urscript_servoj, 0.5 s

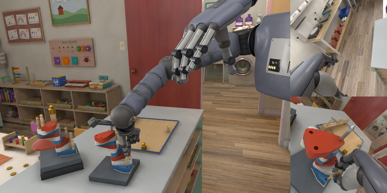R joints 75 14 -101 50 68 -106 151, 594 -235 109, -2 -7 -100, -37 -92 8, 2, tips 15 39 124, 24 56 125, 6 56 125, -10 43 56, -22 42 51. L joints 97 47 -67 113 72 -98 61, 519 179 466, 0 0 -100, -100 0 0, 96, tips 15 12 123, 21 -106 124, 4 -106 125, -13 -107 122, -28 -104 102. Torso joints 793. Base. Camera 760 546 541, -30 -92 -26, -95 32 -5
servoj([1.3072, 0.2358, -1.7664, 0.8725, 1.1800, -1.8441, 2.6411]) # right
rq_move(250) # right
set_thumb([0.015, 0.039, 0.124]) # right
set_index([0.024, 0.056, 0.125]) # right
set_middle([0.006, 0.056, 0.125]) # right
set_ring([-0.010, 0.043, 0.056]) # right
set_little([-0.022, 0.042, 0.051]) # right
servoj([1.6965, 0.8202, -1.1663, 1.9809, 1.2554, -1.7134, 1.0677]) # left
rq_move(0) # left
set_thumb([0.015, 0.012, 0.123]) # left
set_index([0.021, -0.106, 0.124]) # left
set_middle([0.004, -0.106, 0.125]) # left
set_ring([-0.013, -0.107, 0.122]) # left
set_little([-0.028, -0.104, 0.102]) # left
set_torso([0.793])
set_base([0.000, 0.000, 0.0000])

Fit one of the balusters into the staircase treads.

servoj([1.2913, 0.1981, -1.7786, 0.8167, 1.1631, -1.8483, 2.6317]) # right
rq_move(255) # right
set_thumb([0.016, 0.051, 0.120]) # right
set_index([0.022, 0.050, 0.123]) # right
set_middle([0.006, 0.051, 0.123]) # right
set_ring([-0.010, 0.042, 0.056]) # right
servoj([1.6960, 0.8205, -1.1663, 1.9801, 1.2553, -1.7128, 1.0667]) # left
set_base([0.000, 0.000, 0.0001])
